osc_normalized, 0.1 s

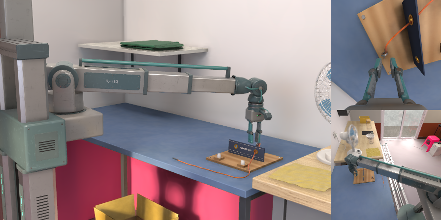R 760 -329 66, 0 0 -100, -98 18 0, 22. Base. Camera -646 -1676 622, 56 80 -22, 82 -57 0

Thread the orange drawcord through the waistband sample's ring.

[0.000, 0.000, -0.033, -0.001, 0.001, -0.021, 0.55, 0.000, 0.000, 0.000]
